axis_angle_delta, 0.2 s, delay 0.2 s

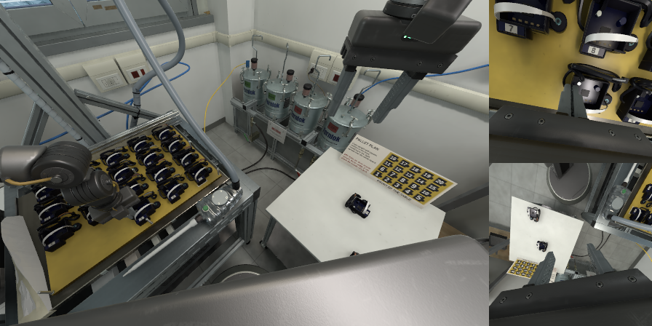R 331 -238 1306, 0 0 -100, 42 91 0, 62. L 406 342 904, 7 5 -100, 55 -83 0, 2. Base. Head -9 51. Camera 125 -13 1466, 62 -10 -78, -17 -99 0

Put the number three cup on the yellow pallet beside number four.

right position: 0.0 0.0 0.0
left position: 0.0 0.0 0.0; rotation: -0.27 -0.12 0.96 0.1; gripper: 1.7
base: 0.0 0.0 0.0
head: -0.1 0.0
